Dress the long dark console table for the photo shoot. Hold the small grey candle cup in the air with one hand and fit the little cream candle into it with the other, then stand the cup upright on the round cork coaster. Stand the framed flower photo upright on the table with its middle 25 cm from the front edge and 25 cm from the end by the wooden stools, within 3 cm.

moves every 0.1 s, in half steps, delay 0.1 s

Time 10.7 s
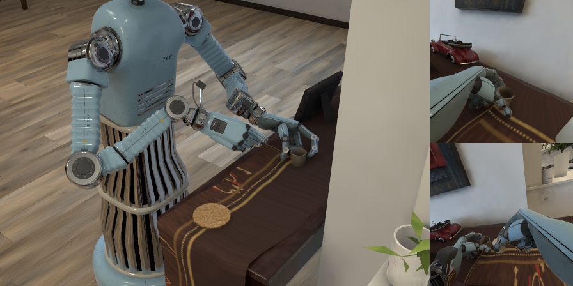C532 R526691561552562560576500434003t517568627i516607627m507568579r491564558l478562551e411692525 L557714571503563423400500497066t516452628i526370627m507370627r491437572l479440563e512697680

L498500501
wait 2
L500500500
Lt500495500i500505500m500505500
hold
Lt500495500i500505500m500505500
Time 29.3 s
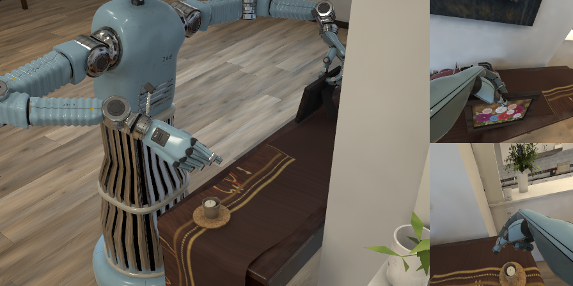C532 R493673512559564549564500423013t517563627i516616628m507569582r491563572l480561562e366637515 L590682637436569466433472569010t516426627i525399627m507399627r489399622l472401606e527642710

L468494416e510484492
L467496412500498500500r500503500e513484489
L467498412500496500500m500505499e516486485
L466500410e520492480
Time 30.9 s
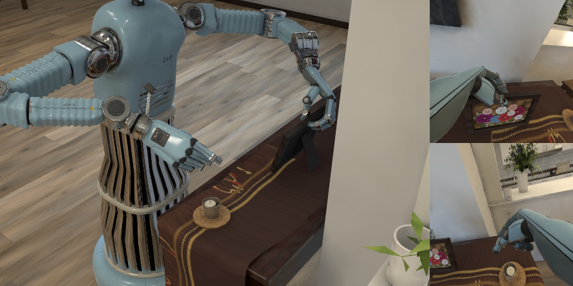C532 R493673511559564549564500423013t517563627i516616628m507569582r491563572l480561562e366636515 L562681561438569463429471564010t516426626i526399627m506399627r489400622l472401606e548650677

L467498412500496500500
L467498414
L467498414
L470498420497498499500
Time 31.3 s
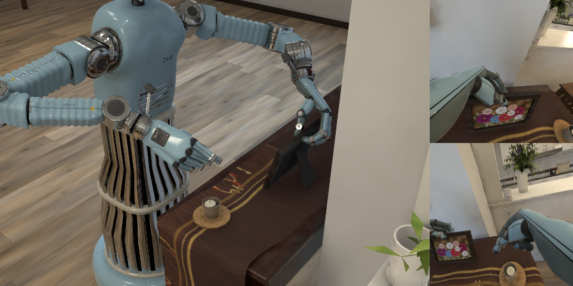C532 R493673511559564549564500423013t517563627i516616628m507569582r491563572l480561562e366636515 L555681541439569462428471563010t516426626i526399627m506399627r489400622l472401606e551655658

L472498427
L477500438500498500500t501485494m500505498r500503499l501502499
L482504451500498500500
L488514468
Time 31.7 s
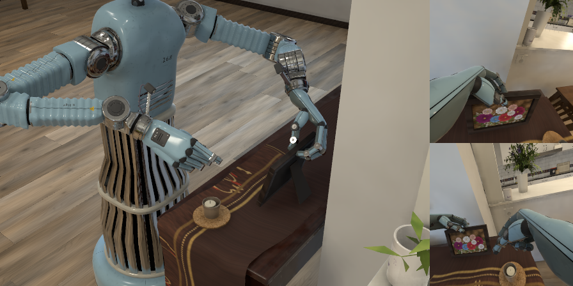C532 R493673511559564549564500423013t517563627i516616628m507569582r491563572l480561562e366636515 L549681525439569461427471563010t516426626i526399627m506399627r489400622l472401606e550658641

L493522481
L495524493e494508496
L497520499e496506501
L499512503e499504503
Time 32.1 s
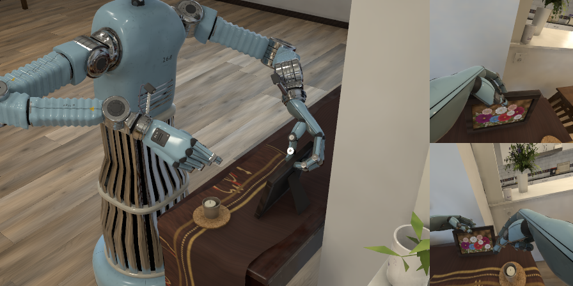C532 R493673511559564549564501423013t517563627i516616628m507569582r491563572l480561562e366636515 L547686520440569461427471562010t516426626i526400627m506400626r489401622l473401606e549660636

L501506502
hold
hold
Lt501488496i498508498m500504499r500502500l500501500
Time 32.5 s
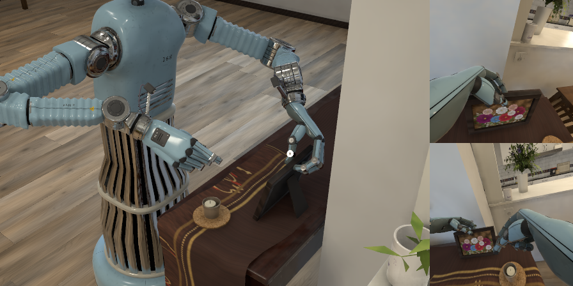C532 R493673511559564549564500423013t517563627i516616628m507569582r491563572l480561562e366636515 L547687520439569460427472562010t516426626i526400627m506400626r489401622l473401606e548661637

L501500502t500496499i499503500m500501500r500501500l500501500
L501498502t500501500i500499500m500499500r500499500l500499500
L501498502t500503499i501497500m500497500r500497500l500496500
L503496501t500503502i501495500m500495500r500494500l500495500
L503494503t500514501i501481500m500488501r500482500l500482500
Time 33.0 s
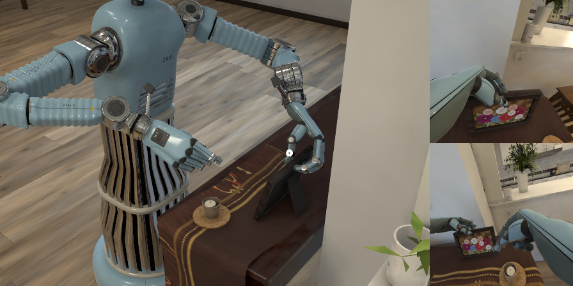C532 R493673511559564549564500423013t517563627i516616628m507569582r491563572l480561562e366636515 L547687520439569461427471562015t516429626i526397627m506398627r489399622l473399606e549660637

L512486508t500523501i499471500m500477501r500473500l499473503
L521474516t500518501m500480502r500477500l500477501
L532462522t500512500m500482499r500484500l501485499
L538454526t500505500l501490498
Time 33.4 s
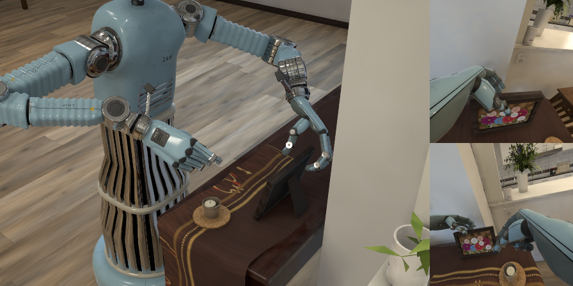C532 R493673511559564549564500423013t517563627i516616628m507569582r491563572l480561562e366636515 L550683522439569461427472562061t516450628i525369627m507375629r489372623l472372608e549658638

L534446532t500504499
L522440536t500501499m500498500
L504440539t500500499
L491440538
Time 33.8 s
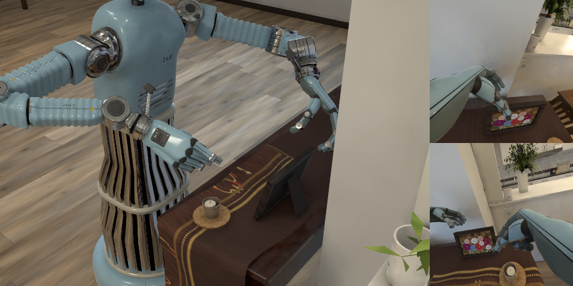C532 R493673511559564549564500423013t517563627i516616628m507569582r491563572l480561562e366636515 L557671529440569460427472562070t516455628i525368627m507368627r489367623l473364607e552652644

L487448533
L487456528
L491468521
L493478515t500501500
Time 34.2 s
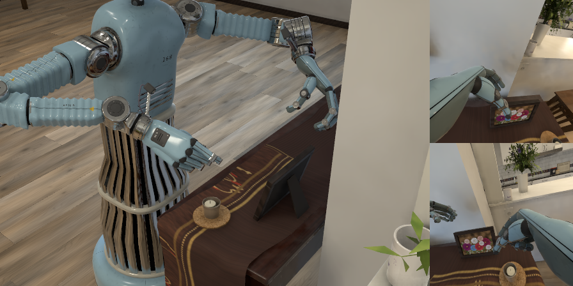C532 R493673511559564549564500423013t517563627i516616628m507569582r491563572l480561562e366637515 L554660536440569460427472562069t516453628i525368627m507368627r489367623l473364607e553647649

L497488508
hold
hold
hold
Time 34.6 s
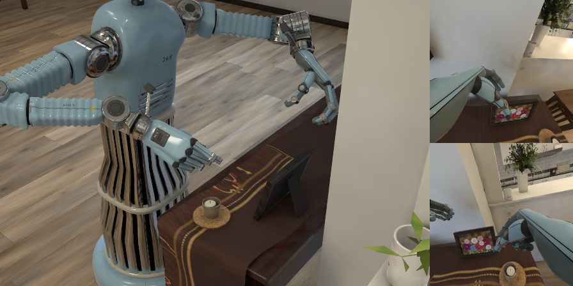C532 R493673511559564549564500423013t517563627i516616628m507569582r491563572l480561562e366636515 L553658538440569461427472562070t516454628i525368627m507368627r489367623l473364607e554645651

hold
hold
hold
hold
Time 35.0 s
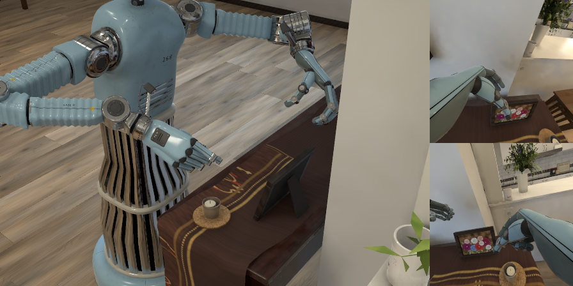C532 R493673511559564549564500423013t517563627i516616628m507569582r491563572l480561562e366636515 L553658538439569461427472562070t516454628i525368627m507368627r489367623l473364607e554645651

hold
hold
hold
hold
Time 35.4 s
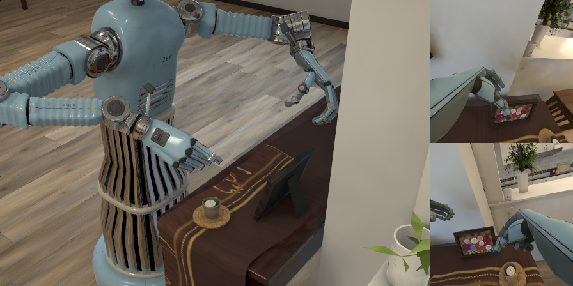C532 R493673511559564549564500423013t517563627i516616628m507569582r491563572l480561562e366636515 L553658538439569461427471562070t516454628i525368627m507368627r489367623l473364607e554645651

done
